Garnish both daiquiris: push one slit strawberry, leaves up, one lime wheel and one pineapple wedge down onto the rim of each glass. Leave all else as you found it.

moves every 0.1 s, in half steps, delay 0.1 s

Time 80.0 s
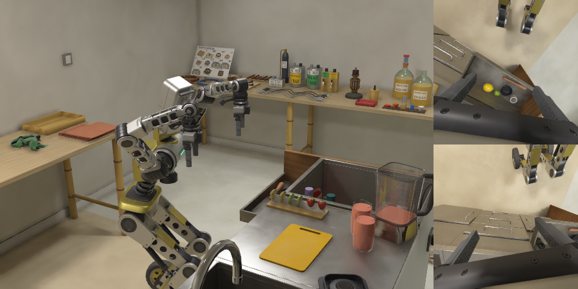C520 R469690717500600500518500598110e403663724 L521687800500600500518500598110e481657854

hold
R500498500 L500498500
R500490500e500490500 L500490500e500490500
R500480500e500480500 L500482500e500480500
R500472500e500470500 L500472500e500470500
R500464500e500464500 L500464500e500464500
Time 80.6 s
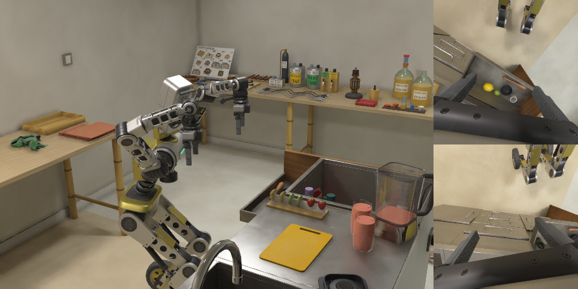C520 R469687717500600500518500598110e403659724 L521684800500600500518500598110e481654854

R500456500e501458502 L500454500e500460497
R500448500e504454502 L500448500e500460494
R500450500e504456502 L500450500e502460496
R500456500e500458500 L500456500e502460499
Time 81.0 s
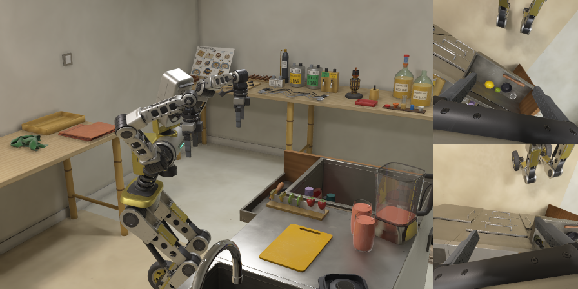C520 R469676717500600500518500598110e403650724 L521674800500600500518500598110e481645853

R500460500e500458500 L500460500e500458500
R500458500e500458500 L500458500e500458500
R500460500e499458498 L500460500e500458500
R500460500e500458500 L500460500e500458500
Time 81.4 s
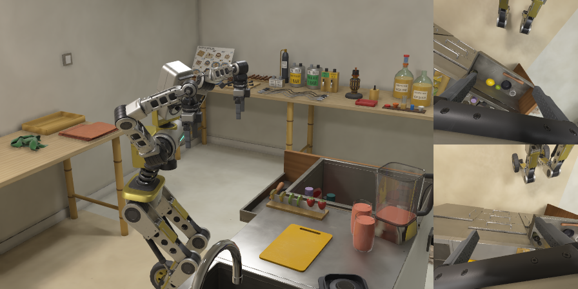C520 R469667717500600500518500598110e403641724 L521665800500600500518500598110e481636853

R500460500e500460500 L500460500e500458500
R500460500e499460498 L500460500e501458502
R500460500e500458500 L500458500e500458500
R500460500e500458500 L500460500e500458500
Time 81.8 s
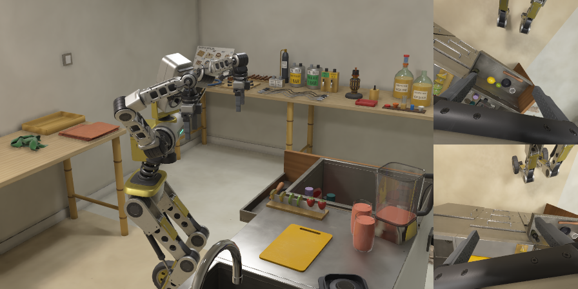C520 R469659717500600500518500598110e403632724 L521657800500600500518500598110e481627854

R500458500e500458500 L500458500e500460500
R500458500e500458500 L500458500e500458500
R500458500e500458500 L500458500e500458500
R500460500e499460498 L500460500e500458500
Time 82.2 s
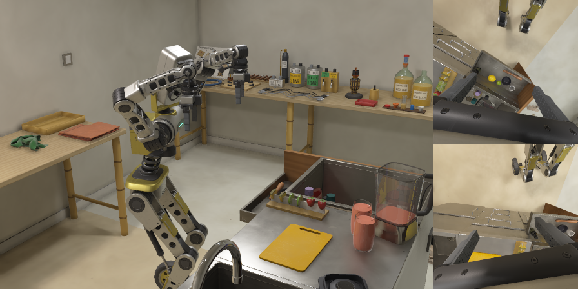C520 R469650717500600500518500598110e403623724 L521648800500600500518500598110e481619854

R500460500e500460500 L500460500e500458500
R500460500e500458500 L500460500e500458500
R500456500e500458500 L500456500e500458500
R500458500e500458500 L500458500e500458500
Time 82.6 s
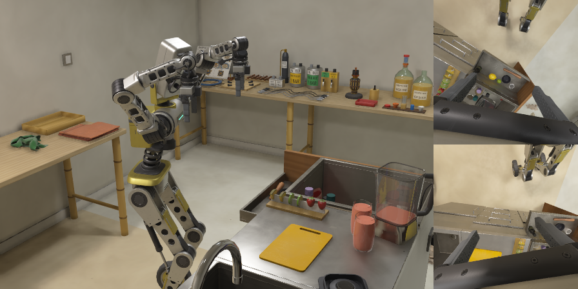C520 R469642717500600500518500598110e403617724 L521640800500600500518500598110e481612854

R500458500e500458500 L500458500e500458500
R500460500e500458500 L500458500e500458500
R500458500e500458500 L500458500e500458500
R500462500e499460498 L500462500e501458502
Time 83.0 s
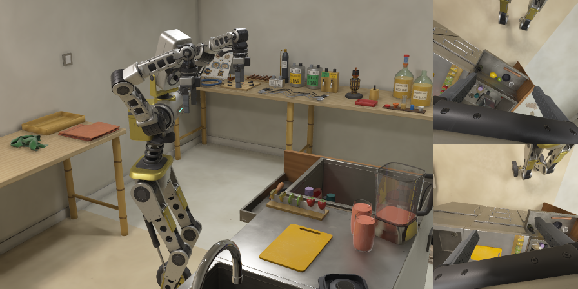C520 R469632717500600500518500598110e403606724 L521630800500600500518500598110e481601854

R500468500e497462497 L500468500e500456506
R500476500e495468497 L500476500e500460506
R500484500e497480497 L500486500e500476503
Re500494500
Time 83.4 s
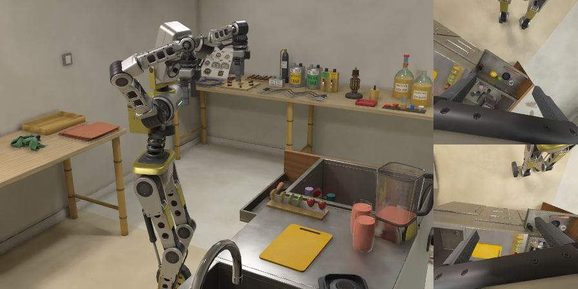C520 R469626717500600500518500598110e403599723 L521624800500600500518500598110e481593855

hold
hold
L500498500
hold
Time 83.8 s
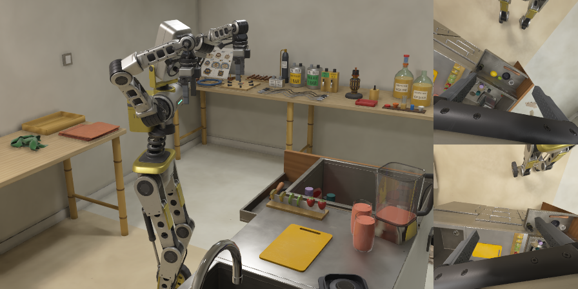C520 R469625717500600500518500598110e403599724 L521623800500600500518500598110e481593855

hold
R502502496
R504504492499502496500
R507508484498506491500
R512512477497508490500
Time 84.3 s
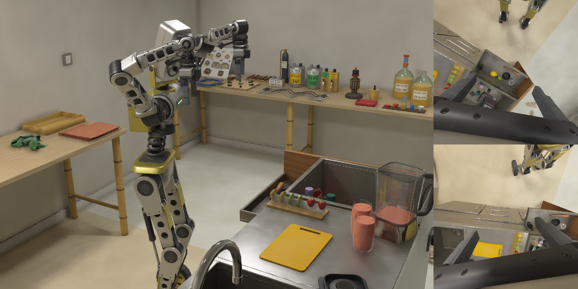C520 R470626716503600499520500598110e402600723 L521623800500600500518500598110e481593854

R517518470496508485500
R521522463494510484500e489526475
R526524457493512480500e490534469
R532526452492514475500e488538468
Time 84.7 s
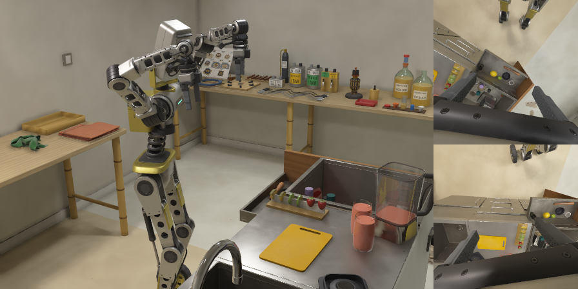C520 R474631708515599495527501596110e400605718 L521623800500600500518500598110e481593854

R540528448494514471500e487542466
R547530447491514468500e489546465
R554530446492512465500e492554462
R564526451490510461500e496560461
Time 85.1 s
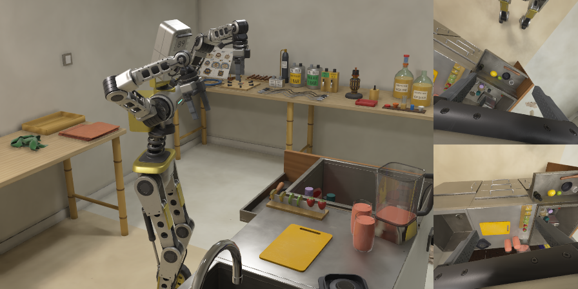C520 R484637697536592487537498593110e398615710 L521623800500600500518500598110e481593855

R572522458492510457500e500566460
R582516467493506451500e506570461
R591506481493502448500e515572461
R598494495493498446500e523574462
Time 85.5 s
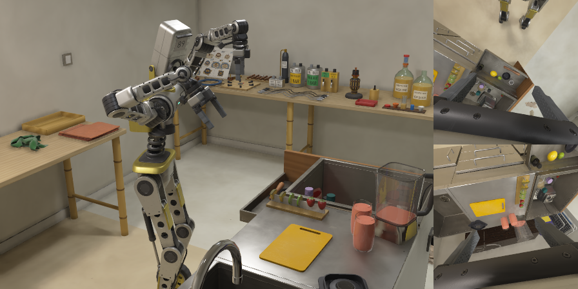C520 R501641690564574481539490592110e400629702 L521623800500600500518500598110e481593854

R605478516494492440500e534578463
R607460540494486434500e543580467
R603440562494480431500e552576472
R590422581492474428500e553564479
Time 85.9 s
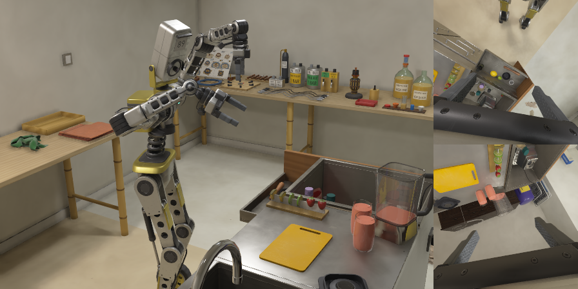C520 R523633698592537487522478595110e409646695 L521623800500600500518500598110e481593854

R571408590489472428500e554554486
R551402591484472432500e552544490
R531400586478472434500e547528494 Le500498500
R515408579471474441500e540516495
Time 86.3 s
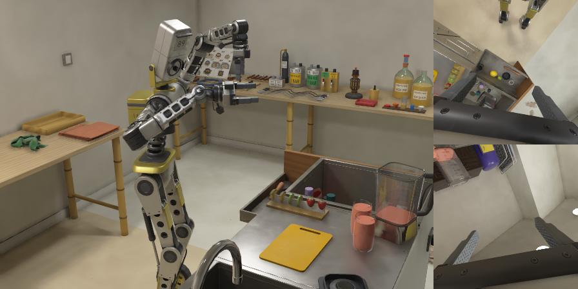C520 R534616715600493503496482598110e419655693 L521623800500600500518500598110e481593855

R501418572463478444500e533508496
R494438568457480450500e526500496
R490460566451482458500e520496499
R489480567446482464500e517494499
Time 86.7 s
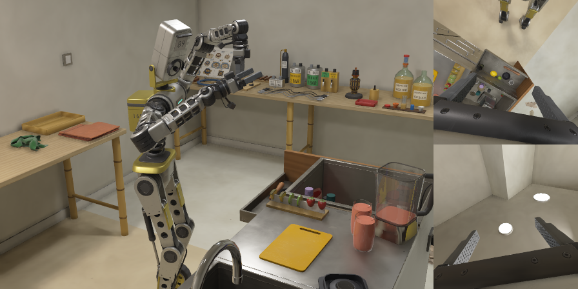C520 R534600732586458529477520595110e427656693 L521623800500600500518500598110e481593855

R490500569440482469500e516490500
R491526570437482478500
R494550568435482485500
R496570564433482492500
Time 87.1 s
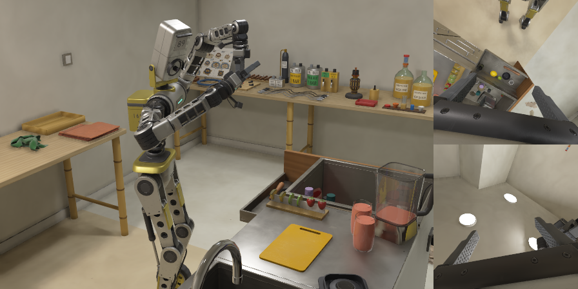C520 R532603745574461555473558577110e429654693 L521623800500600500518500598110e481593855

R500588555431482498500
R502604543429482505500
R500616531428484511500e514480504
R500624518428486517500e514472504
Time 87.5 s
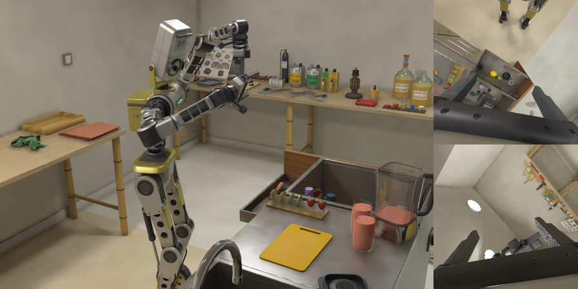C520 R532622756565495576466587535110e432652693 L521623800500600500518500598110e481593855

R496624508429486521500e519474504
R495622494428490524500e519476504
R492616481428494527500e521472506
R490604467428496527500e522468508
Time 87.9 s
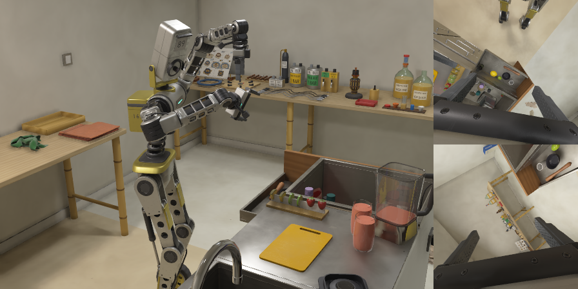C520 R531648756555544571452586484110e435647694 L521623800500600500518500598110e481593854

R490590454431500527500e523468509
R489572444434504524500e522466510
R490554435436508520500e520466512
R490538430436512517500e518466511
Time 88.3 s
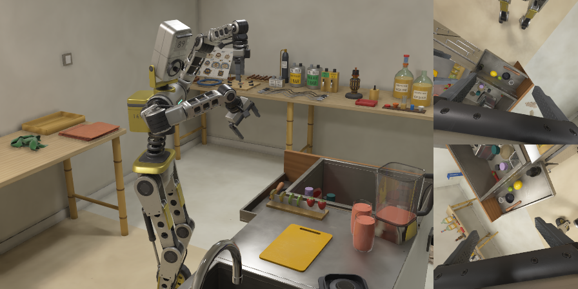C520 R529667744543584533437554445110e441638697 L521623800500600500518500598110e481593854

R489522428439514515500e519468513
R490506430445516512500e514464514
R492494431450518509500
R491486437454518505500
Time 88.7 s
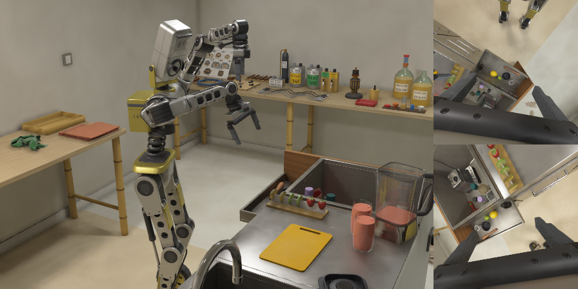C520 R527670731537593496427527436110e444633699 L521623800500600500518500598110e481593854

R492480444459516504500
R493476451464514501500e505474512
R492476457470514502500
R492478465474512501500
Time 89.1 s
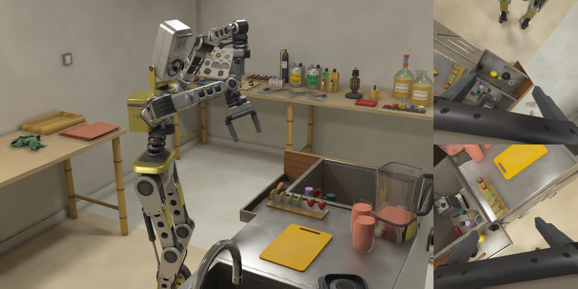C520 R525665719534588466420508440110e445628701 L521623800500600500518500598110e481593854

R494482474480510498500
R496486483486506499500
R499490490
R499496496497502500500
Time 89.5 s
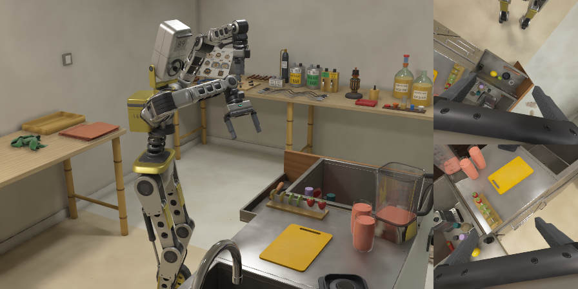C520 R524661714532582453416500445110e446625702 L521623800500600500518500598110e481593854

hold
R500500500
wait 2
B500500497
B500500490
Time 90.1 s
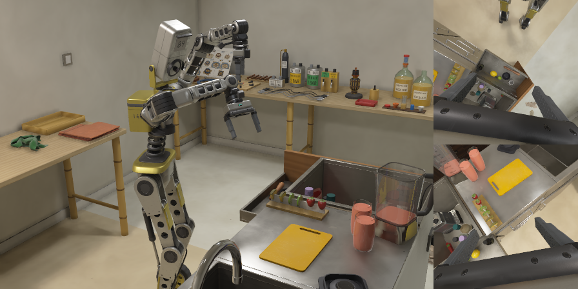C520 R524661713531582452416500446110e446625702 L521623800500600500518500598110e481593854

B500500481
B500500473
R499500499 L499500499 B500500465
R499500499 B500500457
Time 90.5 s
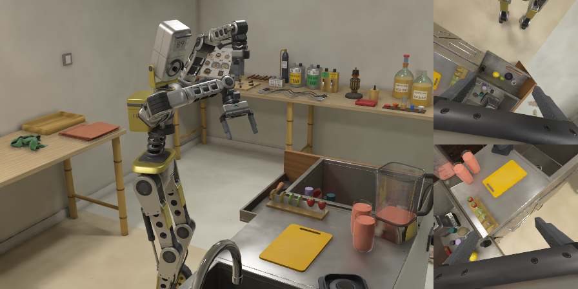C520 R519661709529582451413500450110e440625701 L520623795500600500523500597110e482593852

B500500450
R499500499 B500500443
L498500499 B500500437
R498500499 B500500431
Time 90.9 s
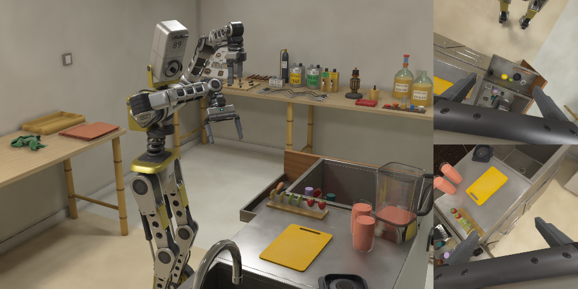C520 R498661694520582446406500465110e416625700 L513623779500600500539500592110e486593840

B500500427
R497500501 B500500423
B500500419
B500500417
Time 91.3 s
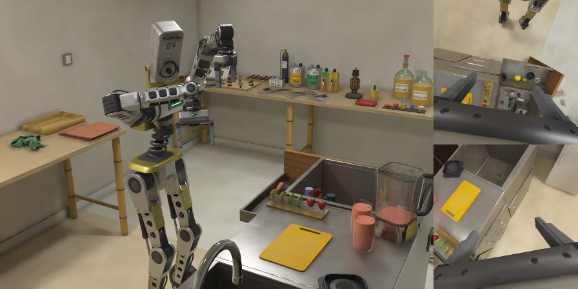C520 R472661682510582444401500483110e395625703 L503623763500600500556500583110e488593829

R500500500 B500500416
L501500498 B500500415
R500500500 B500500415
B500500417
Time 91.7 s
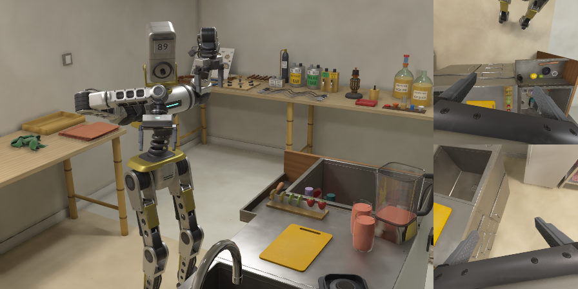C520 R430661674494582443401500511110e359625718 L483623743500600500577500564110e486594808

B500500419
B500500422
B500500426
B500500430
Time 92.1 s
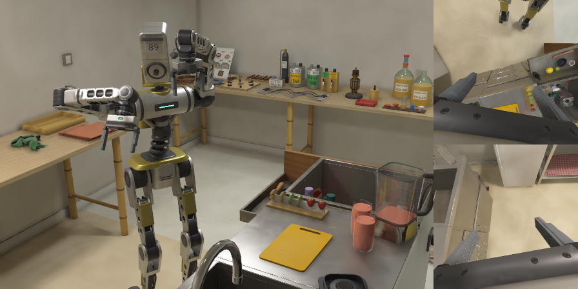C520 R394661677481582446406500534110e336625735 L462623731500600500590500544110e481594794

B500500435
R502500500 B500500442
B500500449
L502500501 B500500455
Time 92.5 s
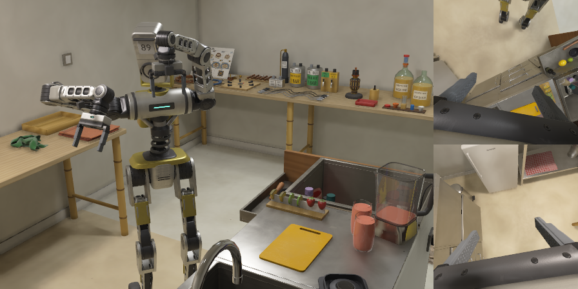C520 R370661684472582450413500550110e325625748 L446623726500600500596500529110e476594786

B500500462
B500500471
R502500499 B500500479
L502500499 B500500488
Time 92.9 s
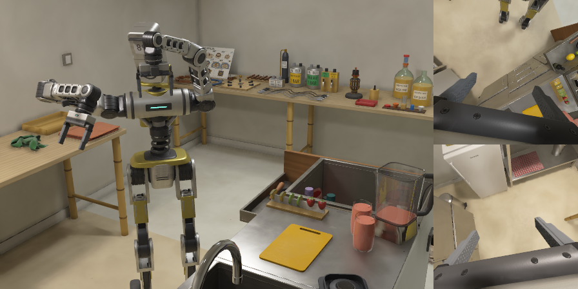C520 R354661691466582454420500560110e316625761 L434623724500600500599500517110e471593780

R504500499 B501500495
B506500500
L502500499 B515500501
B525500500
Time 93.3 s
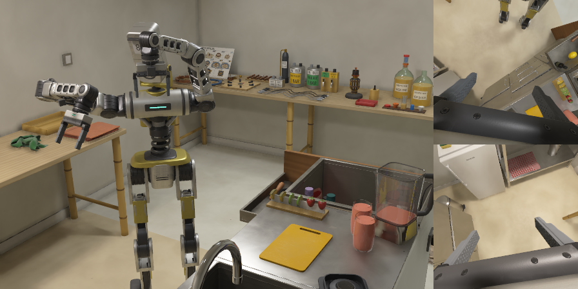C520 R353661691465582454421500561110e316625759 L433623723500600500599500515110e471593777

B534500499
B543500500
B550500500
B557500500
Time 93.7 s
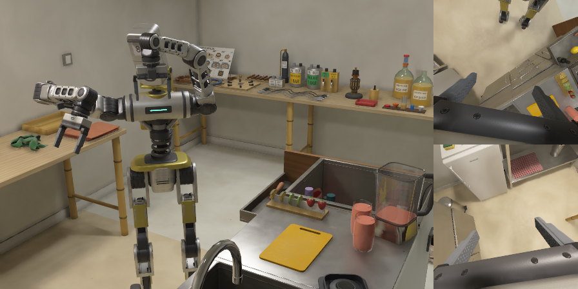C520 R355661676465582454421500561110e319625742 L435623707500600500599500515110e474593760

B562500499
B566500500
B569500500
B570500500
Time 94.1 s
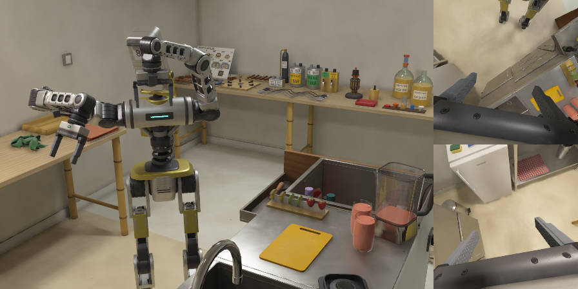C520 R359661649465582454421500561110e323625715 L439623681500600500599500515110e478593733

B570500499
B569500500
B567500500
B563500500
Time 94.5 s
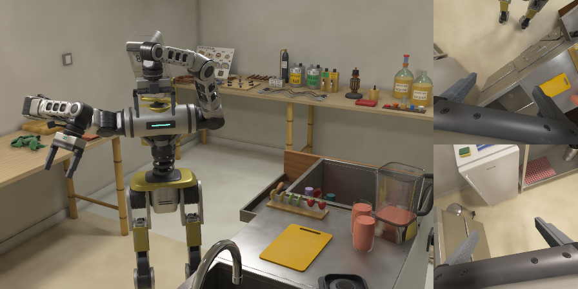C520 R363661619465582455421500561110e327625686 L444623651500600500599500515110e482593704

B557500500
B551500500
B544500500
B536500499
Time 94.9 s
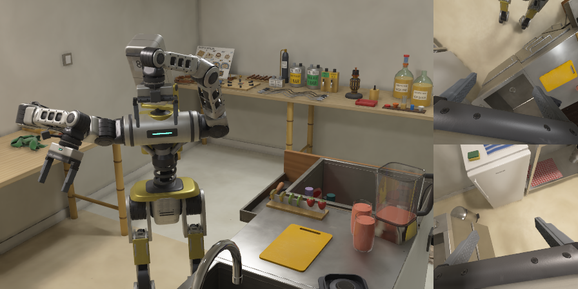C520 R367662598465582455421500561110e330625668 L447623630500600500599500515110e485593686

B527500500
B518500500
hold
B502500502
